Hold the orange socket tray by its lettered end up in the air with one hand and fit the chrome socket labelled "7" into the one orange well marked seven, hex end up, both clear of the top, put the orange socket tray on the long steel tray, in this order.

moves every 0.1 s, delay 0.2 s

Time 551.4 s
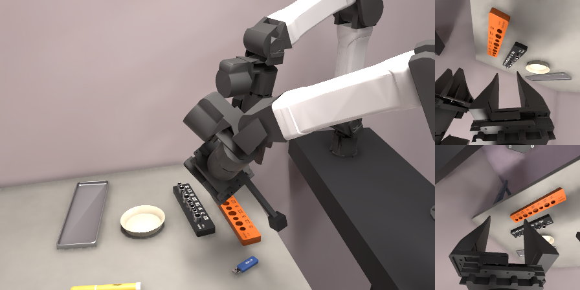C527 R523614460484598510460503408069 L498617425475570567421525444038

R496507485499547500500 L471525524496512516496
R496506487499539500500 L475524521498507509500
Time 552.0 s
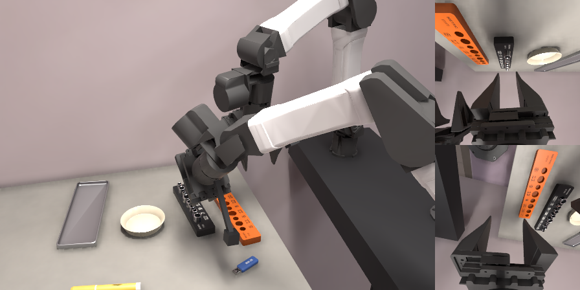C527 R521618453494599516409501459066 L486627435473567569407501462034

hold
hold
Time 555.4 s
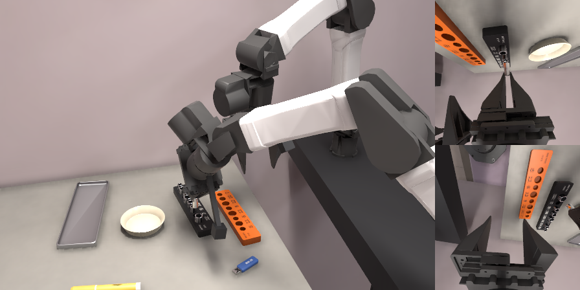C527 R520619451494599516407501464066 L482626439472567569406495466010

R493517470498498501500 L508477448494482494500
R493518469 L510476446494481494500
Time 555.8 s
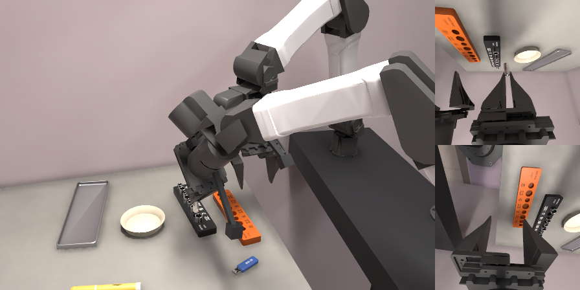C527 R519624443494599514408499462066 L484618422464572559413497451010

R493519467498498500500 L508475444494480496500
R494519468498498500500 L508477446495481496500
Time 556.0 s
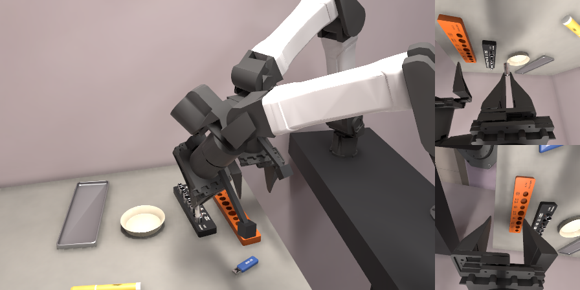C527 R517628436493599513408499461066 L485614412459576550421497439010

R495519470 L508479450495482496500
R496519475498499500500 L507482460496485497500
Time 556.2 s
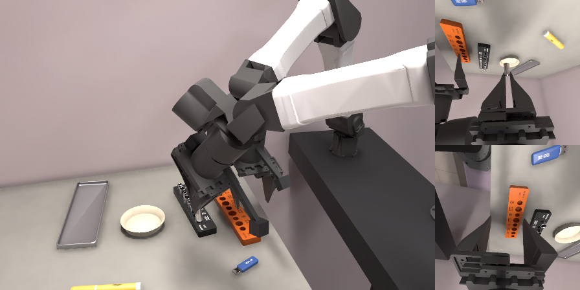C527 R516631433493599512408499460066 L486611405456578545426497433010

R497520482 L506485470497489498500
R500521490499500499500 L504490482498493499500
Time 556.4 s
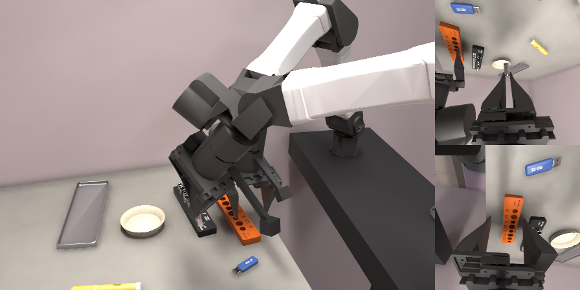C527 R516634428493599512409498459066 L487608397453580538433496426010

R502521496500500499500
R504520500
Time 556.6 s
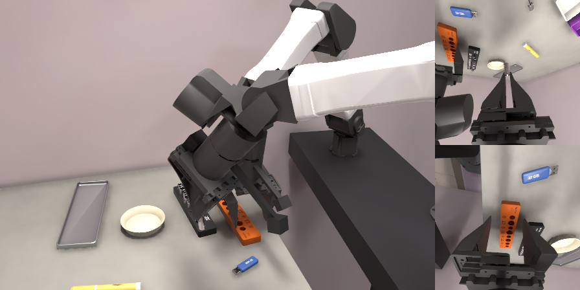C527 R515637426493599511409498459066 L487605392452581534438496422010

R506520502
R506518501501500498500
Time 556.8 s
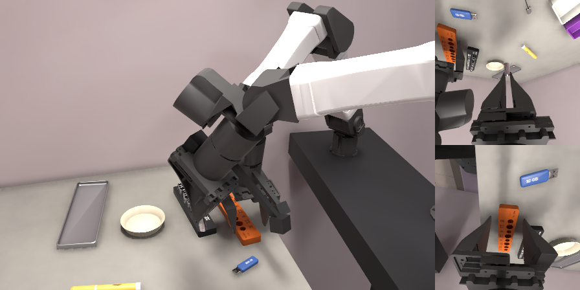C527 R515639425493599510409498459066 L488606392452581533438496421010

R505515500
R504511500
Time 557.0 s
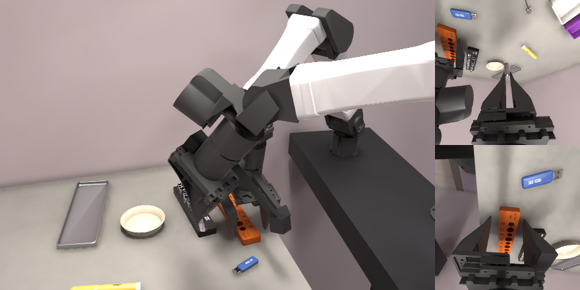C527 R515642425493599511409498459066 L488606392452581533438496421010

hold
hold
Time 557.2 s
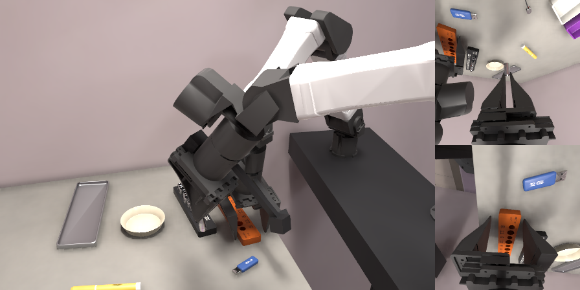C527 R516644425493599511409498459066 L488606392452581533438496421010

hold
R503506500501500499460
R503506500501500499460
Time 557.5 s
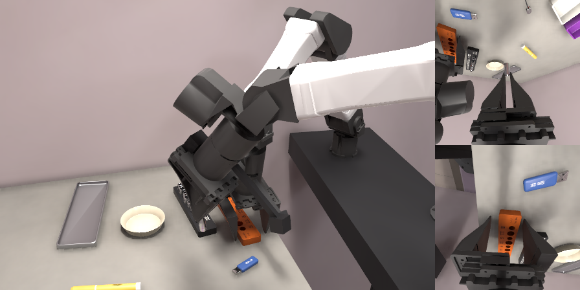C527 R516644425493599511409498459066 L488606392452581533438496421010

R503505500501500499460
R503504500500500499460
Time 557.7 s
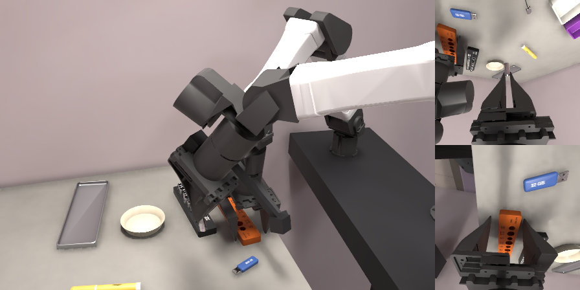C527 R516644425493599511409498459055 L488606392452581533438496421010

R503504500500500499490
R503505500501500499490
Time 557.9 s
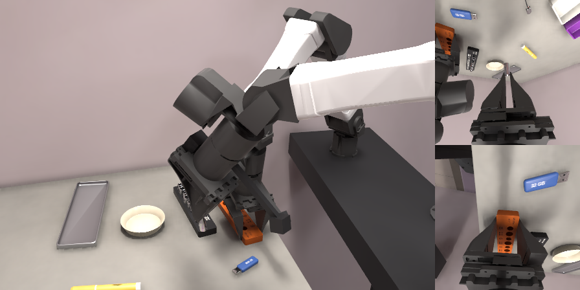C527 R516644425493599511409498459042 L488606392452581533438496421010

R503505500501500499490
hold
R503504500
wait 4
R500495498499500500500
R498485496498500501500
R497475496498499502500
R496466496498497502500
R493459497498494504500
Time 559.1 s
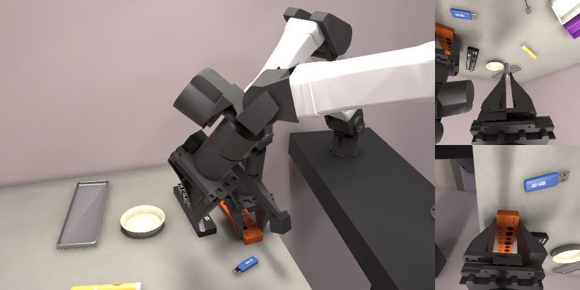C527 R516642426494599512409499459042 L488606392452581533438496421010

R491456499499490504500
R491458500499485504500
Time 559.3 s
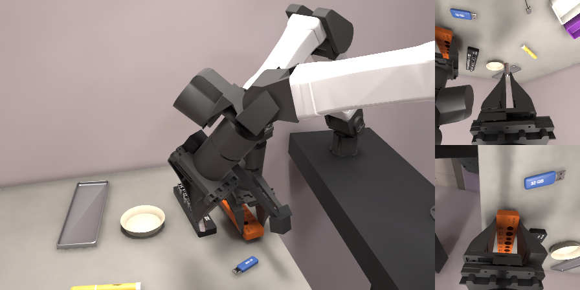C527 R515637426493599511410499457042 L488606392452581533438496421010

R491464501500479504500
R489477501500474503500
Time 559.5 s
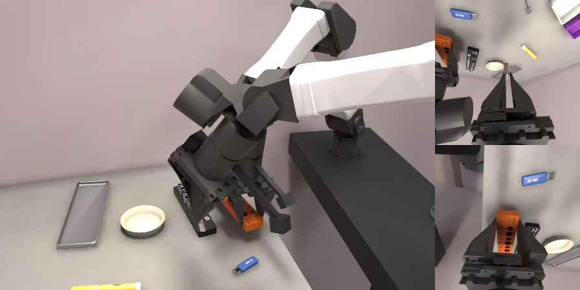C527 R515631426491599510414497450042 L488606392452581533438496421010

R487487501501471503500
R486492501500469503500
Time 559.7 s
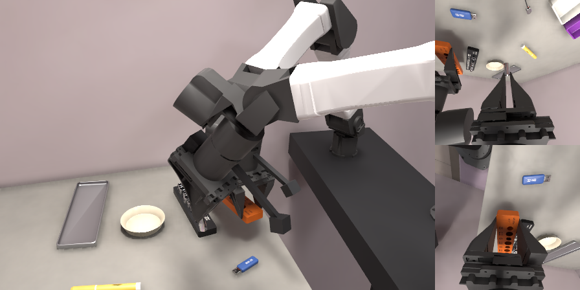C527 R514628426489599509422497438042 L488606392452581533438496421010

R486495500500467503500
R486498500500467502500
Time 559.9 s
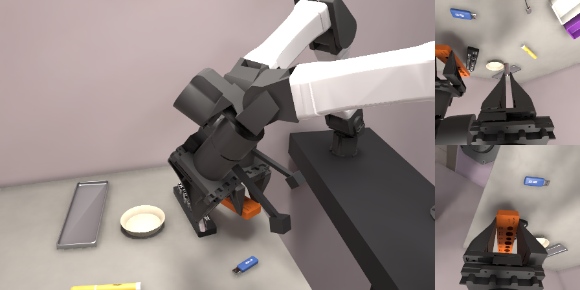C527 R512626426487599507431496428042 L488606392452581533438496421010

R486498500500467502500
R486498499500467503500
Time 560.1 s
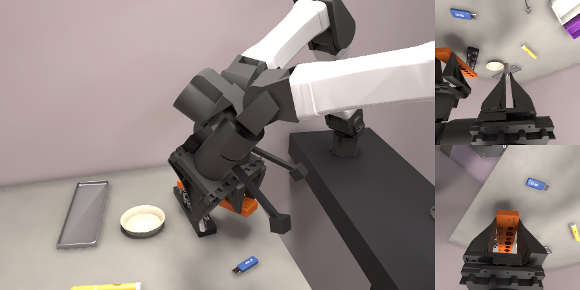C527 R510625426484599503451495413042 L488606392452581533438496421010

R485497499499466503500
R485496498499466504500
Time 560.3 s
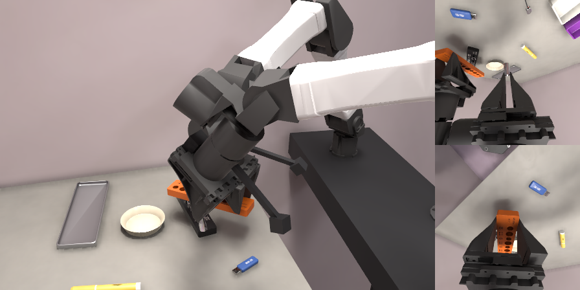C527 R509625426484599502464496407042 L488606392452581533438496421010

R484496498499467504500
R485496499499467504500
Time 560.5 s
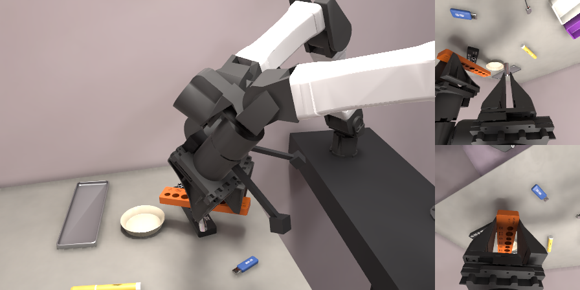C527 R508625427483599498484495401042 L488606392452581533438496421010

R485496499499467503500
R485497499499466503500
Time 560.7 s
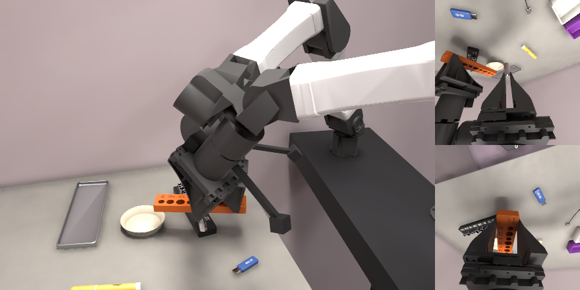C527 R505624427482598494508495400042 L488606392452581533438496421010

R486497498499466504500
R487496499499466503500
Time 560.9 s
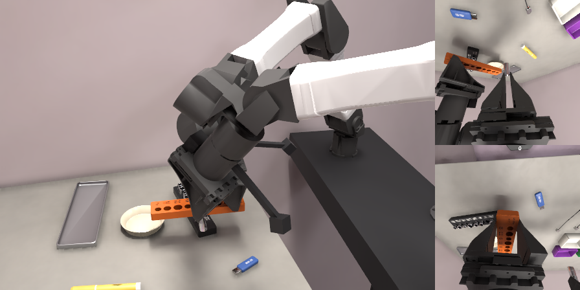C527 R504624427483598490528495404042 L488606392452581533438496421010

R488496500499467502500
R487496500499467502500
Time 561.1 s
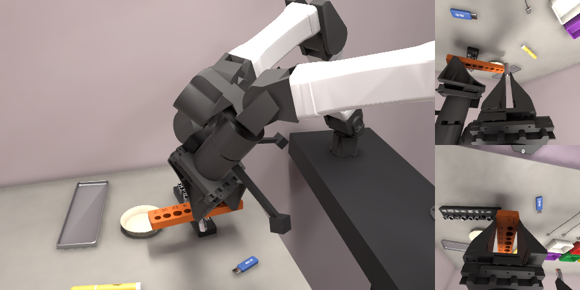C527 R503624427483598488543496410042 L488606392452581533438496421010

R488497500499467502500 L501495497
R488497500499467502500 L498499502500499501500
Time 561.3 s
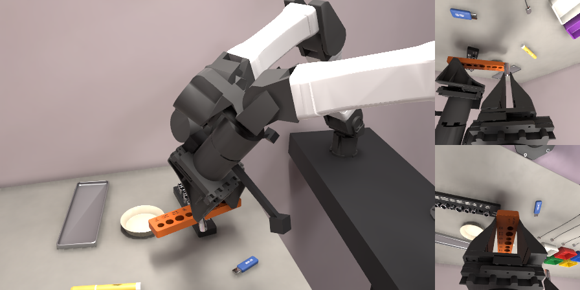C527 R501623428486598484563496423042 L488606392452581533438496421010

R489497500499468502500 L495502507500500501500
R490497500499472502500 L491505509
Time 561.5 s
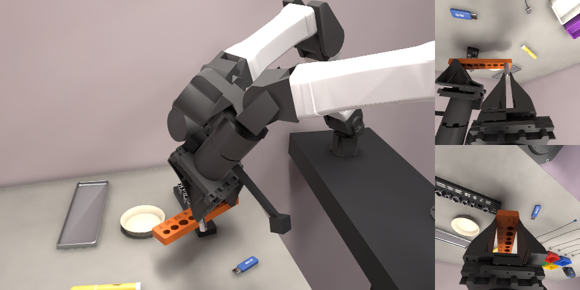C527 R499623428489598481577497437042 L488606392452581533438496421010

R491497499499477502500 L490509511
R493498499499483502500 L489511512
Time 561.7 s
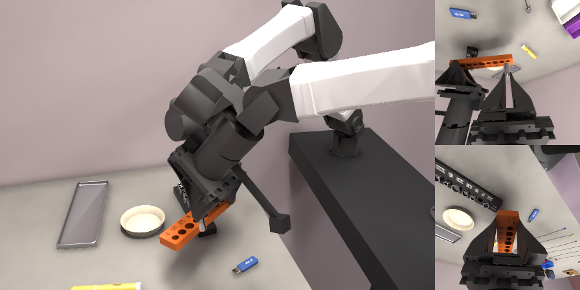C527 R498623428491597480585498448042 L487606393452581533438496421010

R494498499499488501500 L489511511
L490507509501500501500
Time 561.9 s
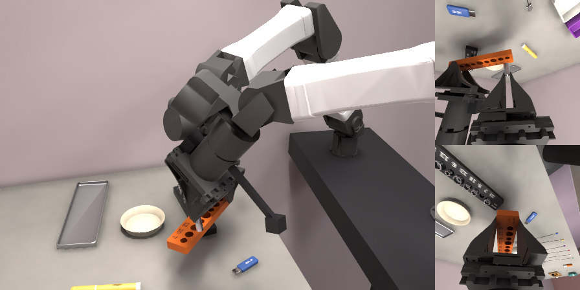C527 R497622428492597479591498460042 L486607394452581533438495421010

L491503507
hold
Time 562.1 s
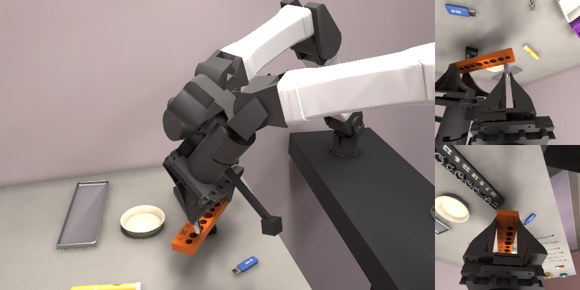C527 R497622429493597478594499466042 L485609396453581533438496422010

hold
L495500504
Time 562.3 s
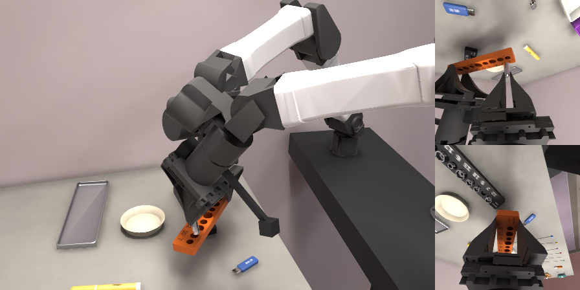C527 R497622429493597478594499466042 L484610396452581534438496422010

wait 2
L496503501500500499500
L496505498500499498500
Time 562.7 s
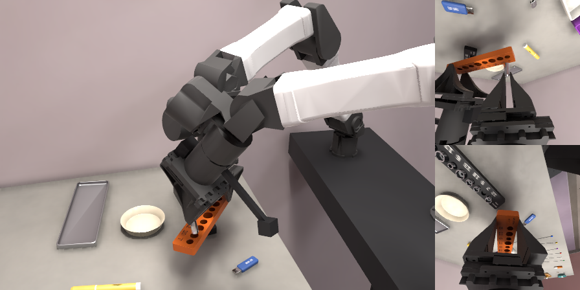C527 R497622429493597478594499466042 L484610396452581534438496422010

L497508499500499497500
L497510499501499497500
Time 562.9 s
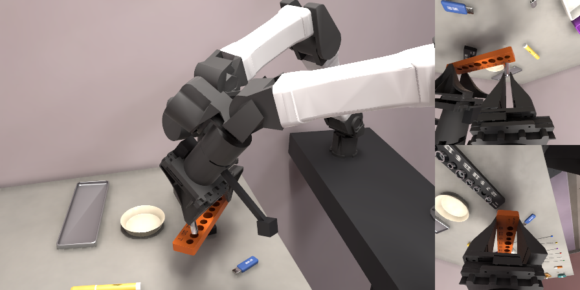C527 R497622429493597478594499466042 L483610396453581533438496421010

L496512500501499496500
L495512500501499496500
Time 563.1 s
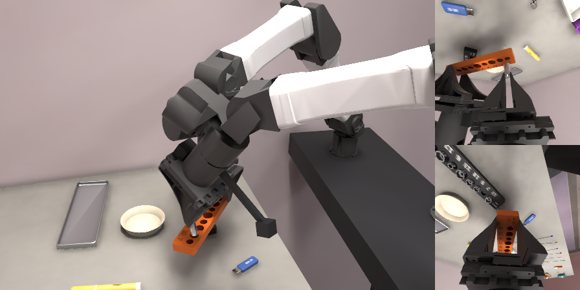C527 R497622429493597478594499466042 L483612396454582533438497421010

L494510500
L495508501500499497500
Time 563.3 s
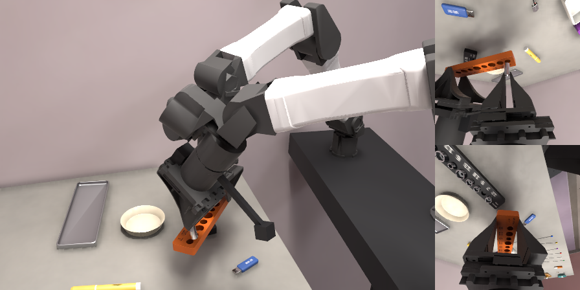C527 R497622429493597478594499466042 L483614396455583533439499421010

L496506505501500499500
L496505508
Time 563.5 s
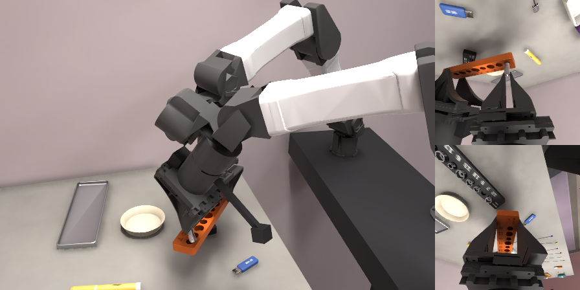C527 R497622429493597478594499466042 L482615396456583533439499421010

L495505507501500500500
L495506507
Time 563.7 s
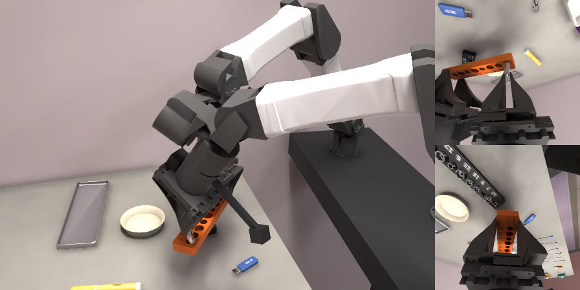C527 R497622429493597478594499466042 L482615397456584533438499421010

L496505507
L497505506
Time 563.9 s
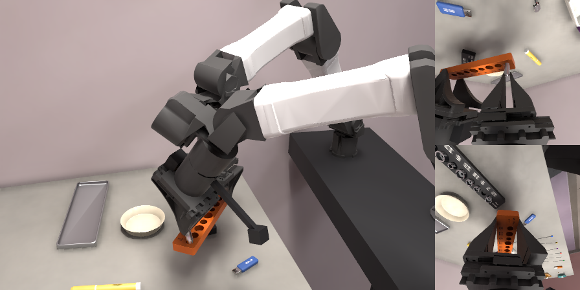C527 R497622429493597478594499466042 L481616397456584533439499421010

L496504506
hold
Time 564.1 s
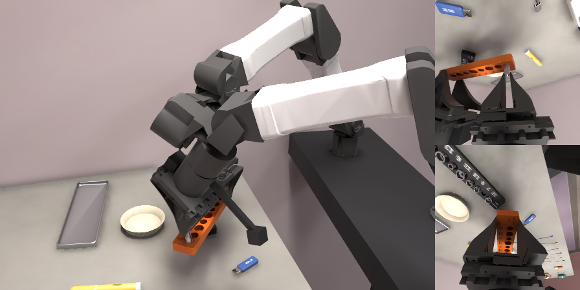C527 R497622429493597479594499466042 L481617397457584533438500421010

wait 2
L498499501502500502500
L499495497504499504500
L500495497506499506500
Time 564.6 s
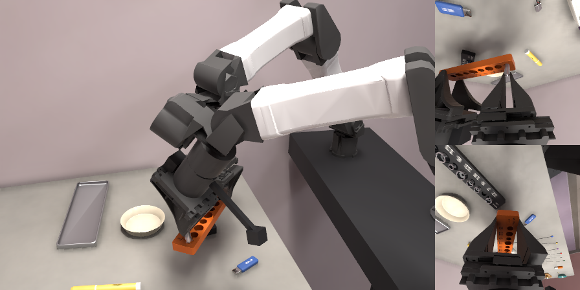C527 R497622429493597479594499466042 L481617397457584533439500421010

L501495497507499508500
L502495497508499509500
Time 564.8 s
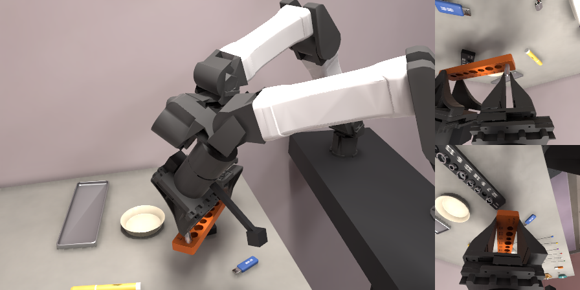C527 R497622429493598479594499466042 L481617397454582535439500421010

L503495496508500510500
L503496497508500509500
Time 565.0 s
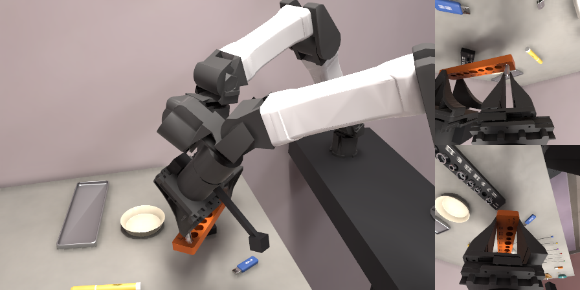C527 R497622429493598479594499466042 L481617397450578538439500421010

L503497497507500508500
L502499498
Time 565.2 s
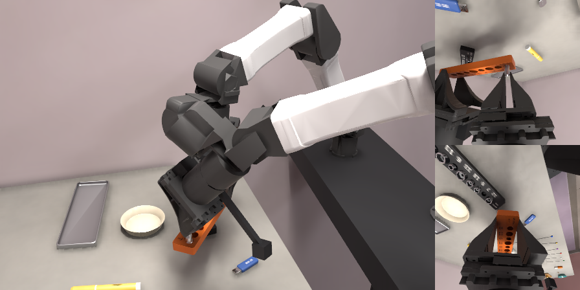C527 R497622429494597479594499466042 L482617396447574541439500421010

L502501498503499504500
L503502498502499502500
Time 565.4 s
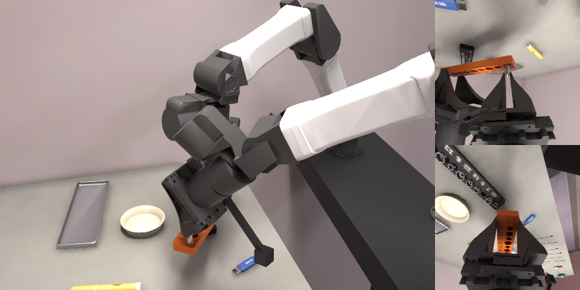C527 R497622429494597478594499466042 L482617396444570544438500421010

L503502497501499501500
L502501497
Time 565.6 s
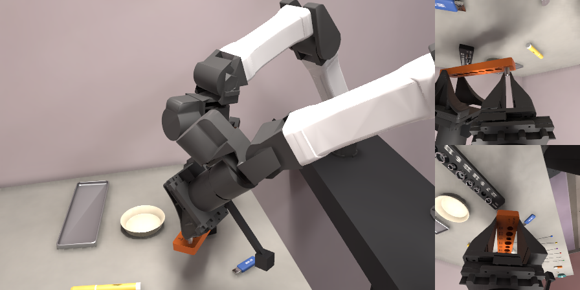C527 R497622429494597478594499467042 L482618396443569544439500421010

hold
hold
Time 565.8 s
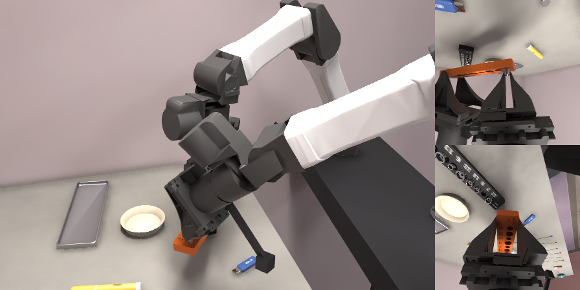C527 R497622429494597479594499467042 L482618396443569544439500421010

L503500497501499499518
hold
hold
